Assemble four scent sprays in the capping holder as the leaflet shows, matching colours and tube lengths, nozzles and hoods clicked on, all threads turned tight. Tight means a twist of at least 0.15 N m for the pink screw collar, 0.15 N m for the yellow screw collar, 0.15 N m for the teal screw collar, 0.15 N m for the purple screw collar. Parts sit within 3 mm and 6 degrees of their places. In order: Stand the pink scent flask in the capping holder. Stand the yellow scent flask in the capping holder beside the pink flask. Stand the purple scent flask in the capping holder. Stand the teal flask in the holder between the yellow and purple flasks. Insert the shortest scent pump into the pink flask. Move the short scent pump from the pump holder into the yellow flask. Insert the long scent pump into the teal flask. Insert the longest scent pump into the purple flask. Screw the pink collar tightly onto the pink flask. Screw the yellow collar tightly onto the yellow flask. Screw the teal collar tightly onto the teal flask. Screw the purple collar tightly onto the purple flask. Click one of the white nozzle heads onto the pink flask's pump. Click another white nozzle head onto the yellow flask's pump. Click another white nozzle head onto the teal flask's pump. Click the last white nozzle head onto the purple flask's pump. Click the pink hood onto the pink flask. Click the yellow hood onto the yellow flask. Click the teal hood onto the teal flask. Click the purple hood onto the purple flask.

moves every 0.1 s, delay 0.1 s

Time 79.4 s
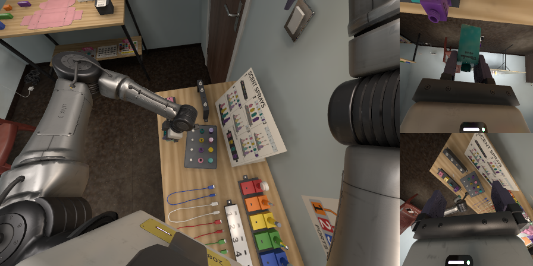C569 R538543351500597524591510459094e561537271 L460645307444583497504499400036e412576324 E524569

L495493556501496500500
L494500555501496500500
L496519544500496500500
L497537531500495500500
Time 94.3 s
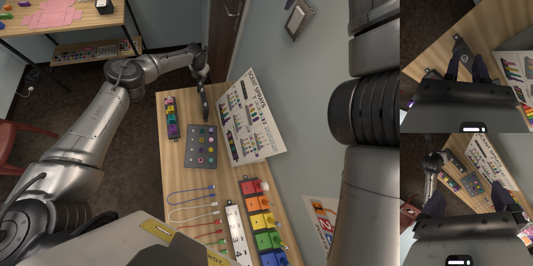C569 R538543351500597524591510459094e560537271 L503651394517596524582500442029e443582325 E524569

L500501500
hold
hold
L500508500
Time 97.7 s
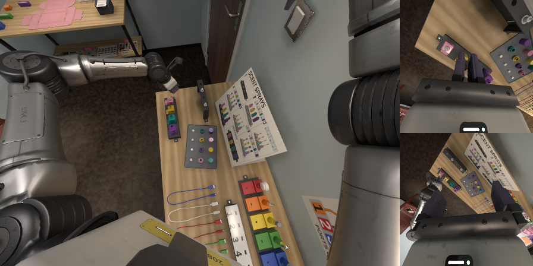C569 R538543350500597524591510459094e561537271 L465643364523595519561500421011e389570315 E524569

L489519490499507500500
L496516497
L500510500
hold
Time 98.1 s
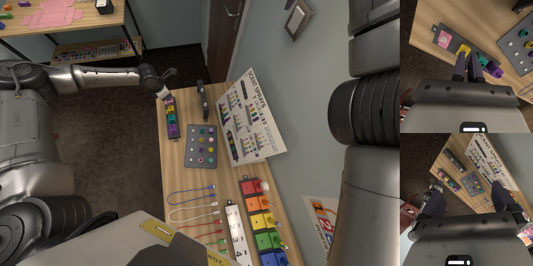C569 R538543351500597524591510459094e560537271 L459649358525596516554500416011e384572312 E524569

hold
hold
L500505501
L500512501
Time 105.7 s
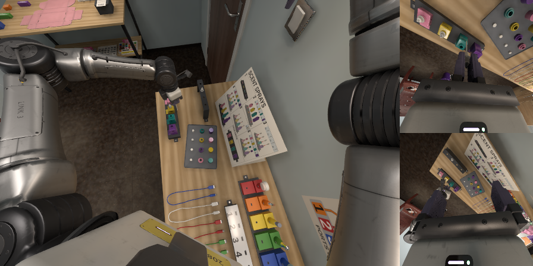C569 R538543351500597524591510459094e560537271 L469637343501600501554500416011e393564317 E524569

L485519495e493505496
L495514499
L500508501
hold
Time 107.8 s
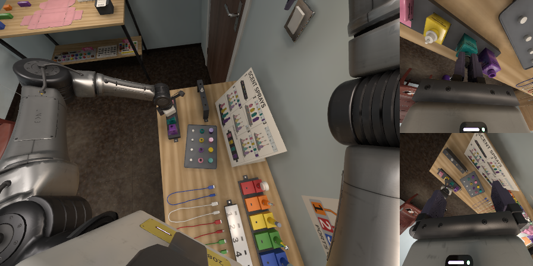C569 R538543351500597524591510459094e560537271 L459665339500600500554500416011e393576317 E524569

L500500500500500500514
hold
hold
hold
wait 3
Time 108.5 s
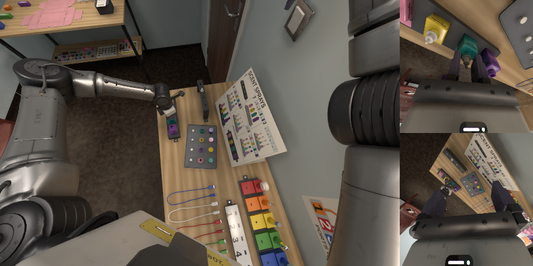C569 R538543351500597524591510459094e560537271 L459665339500600500554500416025e393576317 E524569

hold
L500491500
L502481501500500500503
L509472509
L519471518
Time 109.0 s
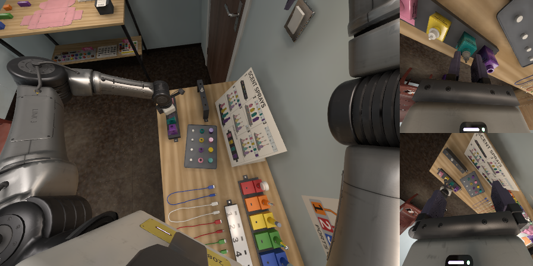C569 R538543351500597524591510459094e560537271 L459660340500600500554500416025e392574317 E524569

L531476528
L538484534
L541490536e545499516
L541492537e548499514
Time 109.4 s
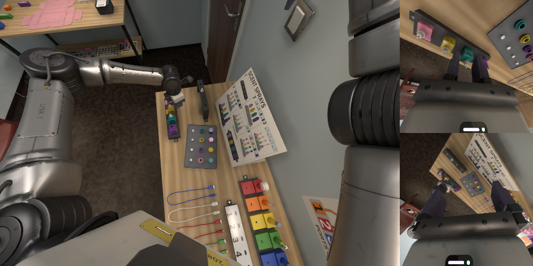C569 R538543351500597524591510459094e560537271 L470651350500600500554500416028e401571321 E524569

L541491538e551500512
L541491538
L541492537
L540495536
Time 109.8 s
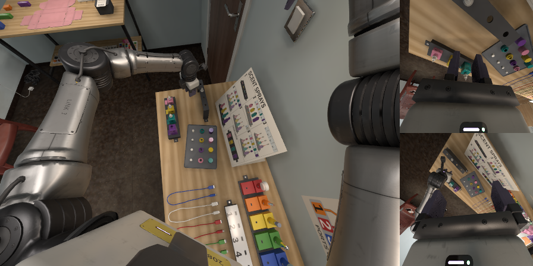C569 R538543351500597524591510459094e560537271 L489647367500600500554500416028e422572326 E524569

L534503531
L526512524
L514516513
L505515505
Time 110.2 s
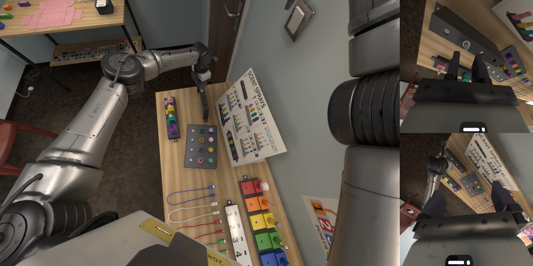C569 R538543351500597524591510459094e560537271 L502649378500600499554499416028e444578325 E524569

L499510502
hold
hold
hold
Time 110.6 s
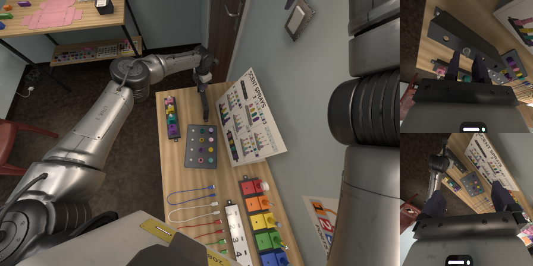C569 R538543351500597524591510459094e560537271 L503653379500600500554500416028e447581324 E524569

hold
L500509500
L500516499
L501519499
L500516499
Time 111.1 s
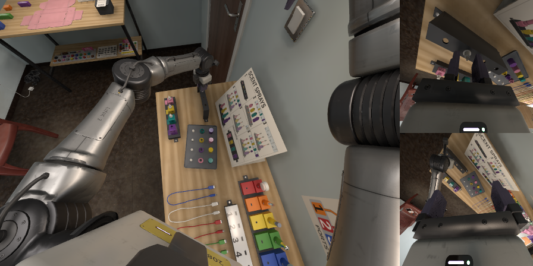C569 R538543351500597524591510459094e560537271 L503656379500600500554500416028e448583324 E524569

L500509500500500501500
hold
hold
L499500500500500500472
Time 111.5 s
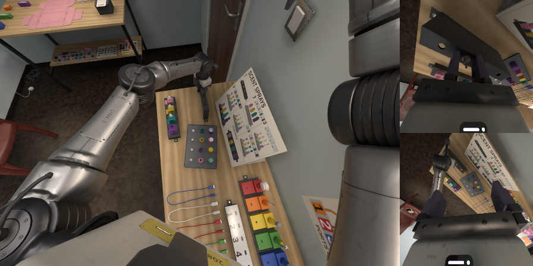C569 R538543351500597524591510459094e560537271 L503660379500600500554500416028e450586323 E524569

hold
hold
hold
hold
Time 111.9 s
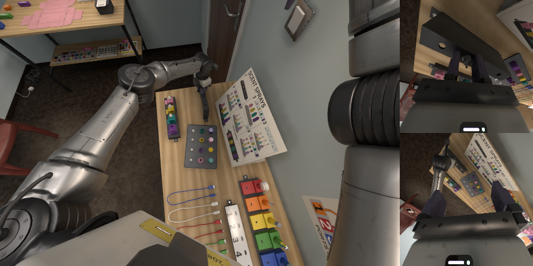C569 R538543351500597524591510459094e560537271 L503660379499600500554500416028e450586323 E524569

hold
hold
hold
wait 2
L501492501e500492501
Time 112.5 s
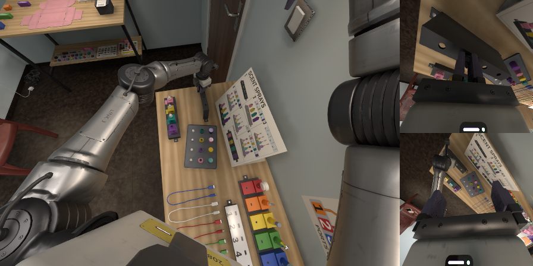C569 R538543351500597524591510459094e560537271 L503660379500600500554500416011e450586323 E524569

L501481501e496485503
L500468501e490477505
L499460500
L499456500
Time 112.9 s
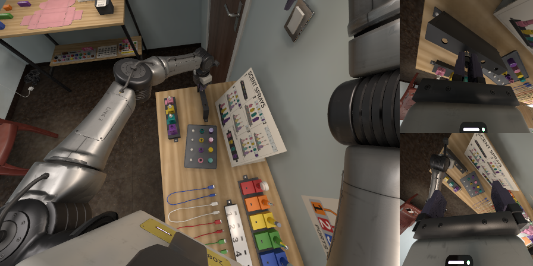C569 R538543351500597524591510459094e560537271 L503653379500600500554501416011e448581324 E524569

L499457498
L492464488
L483473475
L473485464e449479500
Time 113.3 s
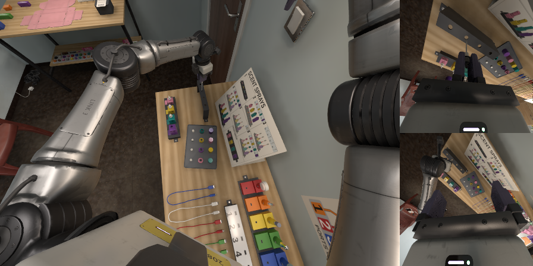C569 R538543351500597524591510459094e560537271 L502636377500600501554501416011e441570326 E524569

L469493458e447482497
L468498455e451486495
L468500455
L468500455
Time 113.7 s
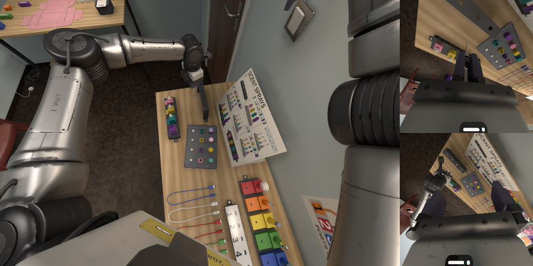C569 R538543351500597524591510459094e560537271 L490631361500600501554501416011e420563325 E524569

L468499455
L468499455
L468500455499500500500e460495485
L468501455
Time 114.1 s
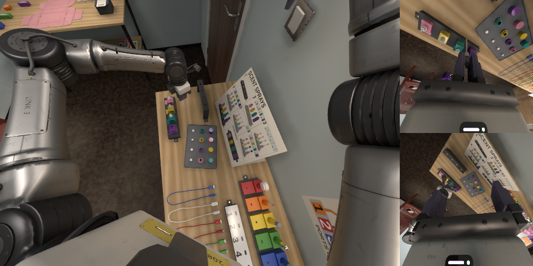C569 R538543351500597524591510459094e560537271 L479631345500600501554501416011e402561321 E524569

L469503456
L474510463
L481517473
L490518486
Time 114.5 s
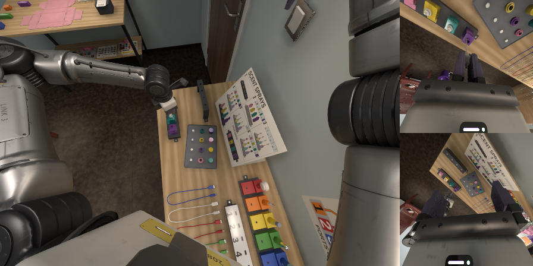C569 R538543351500597524591510459094e560537271 L465632326500600501554501416011e387561314 E524569

L497515495
L499509500
hold
L500501500
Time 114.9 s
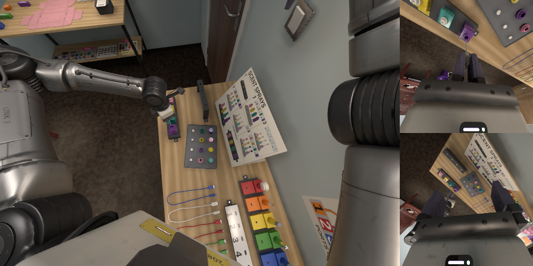C569 R538543351500597524591510459094e560537271 L462638322500600500554500416011e386564313 E524569

hold
hold
hold
L500505500
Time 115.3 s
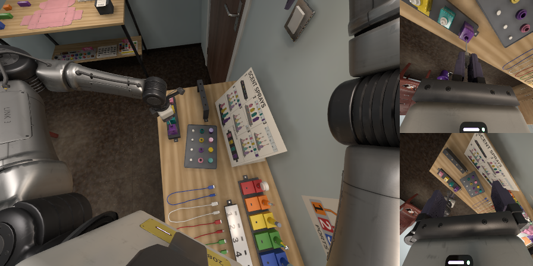C569 R538543351500597524591510459094e560537271 L462638322500600500554500416011e386564313 E524569

L500512500
L500520500e505506503
L500525500e507507504
L500527500
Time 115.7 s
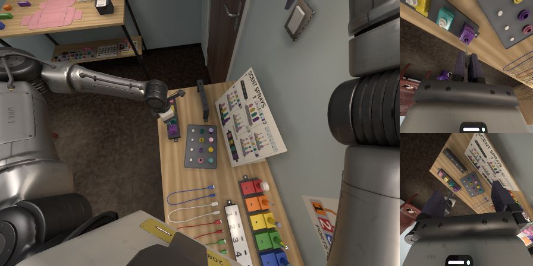C569 R538543351500597524591510459094e560537271 L462642322500600500554500416011e387566314 E524569

L500527500
L500524499
L500520500
L500516500
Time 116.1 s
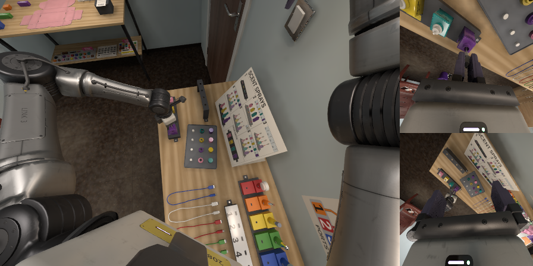C569 R538543351500597524591510459094e560537271 L462652322500600500554500416011e389570316 E524569

L500513500
L500511500
L500508500
L500505500
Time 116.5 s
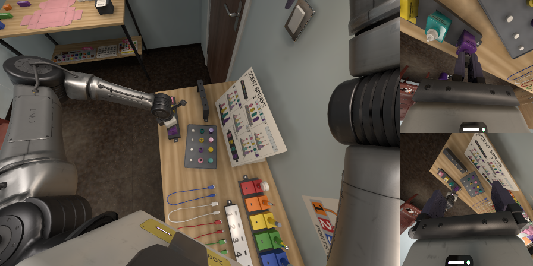C569 R538543351500597524591510459094e560537271 L462659322500600500554500416011e391573316 E524569

hold
L500501500
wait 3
L500500500500500500514
hold
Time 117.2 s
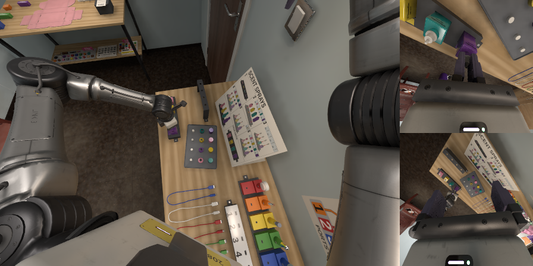C569 R538543351500597524591510459094e560537271 L462661322500600500554500416011e391574316 E524569

hold
hold
hold
hold
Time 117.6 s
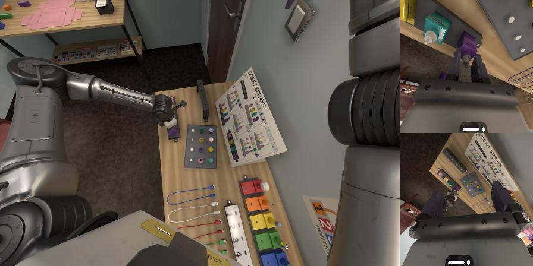C569 R538543351500597524591510459094e560537271 L462661322500600500554500416025e391574316 E524569

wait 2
L500490500
L501479499500500500517
L506470493500498500500
L514471485500497500500e507485504
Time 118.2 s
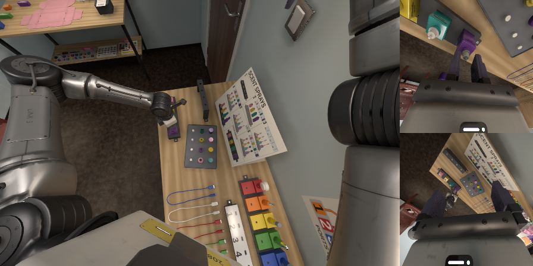C569 R538543351500597524591510459094e560537271 L462655321500600500554500416025e390573316 E524569

L526488473500497500500e522494511
L534508465500497500500
L538522460499497500500
L537525460500497500500
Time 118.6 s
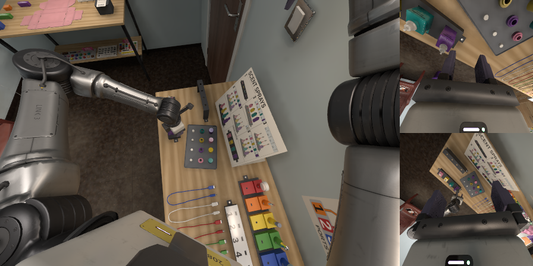C569 R538543351500597524591510459094e560537271 L473653310500600500558500419042e398571319 E524569

L537525460500498500500
L537524460500498500500
L537525461500498499500e550529503
L535527463500497499500e549529499
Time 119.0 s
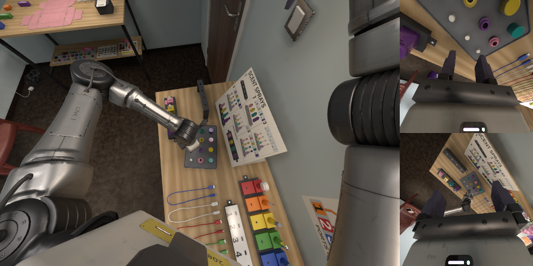C569 R538543351500597524591510459094e560537271 L488663293499600500561501421042e418583324 E524569

L530530468500497500500
L522531475499497500500
L512526486
L504518496
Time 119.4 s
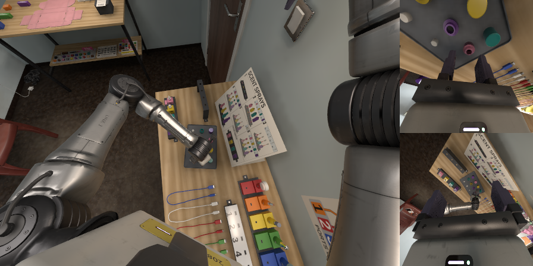C569 R538543351500597524591510459094e560537271 L500676281500600500564500423042e436595322 E524569

L500510501
hold
hold
hold
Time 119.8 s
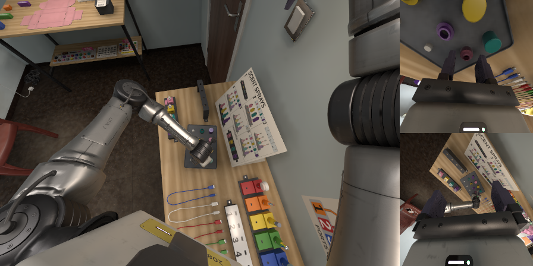C569 R538543351500597524591510459094e560537271 L500679281500600499564500423042e437599320 E524569

L499508500
L499515500
L499517499
L500514500501500500500
hold
